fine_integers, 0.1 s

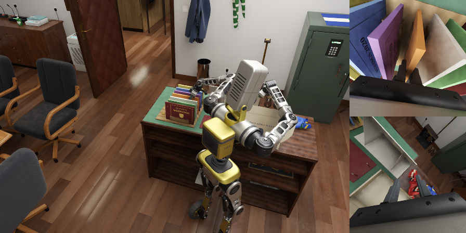R 530 212 1131, 39 51 -77, 88 4 47, 42. L 193 665 951, -29 36 -89, -79 -61 1, 10. Base. Camera -799 -767 2170, 39 67 -63, 85 -52 -2
53036,21192,113111,-18728,-22479,-10596,4195,19335,66507,95085,-25716,12661,6381,974,0,0,0

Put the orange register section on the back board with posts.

53046,21201,113110,-18727,-22479,-10594,4195,19435,66508,95384,-25687,12622,6358,0,-5,9,1
